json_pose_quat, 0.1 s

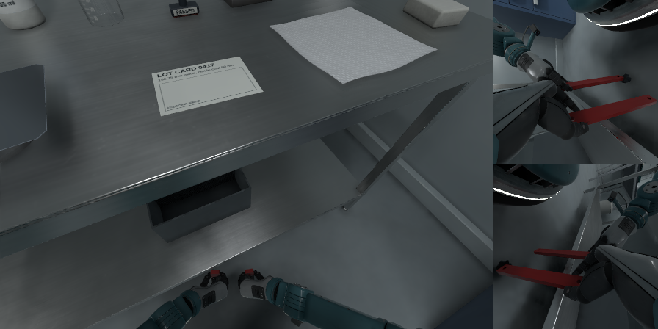R 397 -10 260, 57 9 -82, -15 99 0, 12, tips 15 29 124, 15 66 125, 6 45 62. L 393 101 270, 64 9 -76, -8 100 5, 12, tips 16 -27 125, 15 -65 125, 6 -45 62. Base. Head 0 55. Camera 289 0 1055, 57 0 -82, 0 -100 0
{"right": {"position": [0.397, -0.010, 0.260], "rotation": [0.299, -0.072, 0.951, 0.024], "gripper": 0.012, "thumb": [0.015, 0.029, 0.124], "index": [0.015, 0.066, 0.125], "middle": [0.006, 0.045, 0.062]}, "left": {"position": [0.393, 0.101, 0.270], "rotation": [0.341, -0.028, 0.939, 0.039], "gripper": 0.012, "thumb": [0.016, -0.027, 0.125], "index": [0.015, -0.065, 0.125], "middle": [0.006, -0.045, 0.062]}, "base": [0.000, 0.000, 0.000], "head": [0.000, 0.959]}

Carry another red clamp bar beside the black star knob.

{"right": {"position": [0.396, -0.006, 0.261], "gripper": 0.000, "thumb": [0.016, 0.045, 0.119], "index": [0.018, 0.050, 0.120]}, "left": {"position": [0.393, 0.101, 0.271], "gripper": 0.000, "thumb": [0.016, -0.045, 0.120], "index": [0.018, -0.048, 0.120]}}
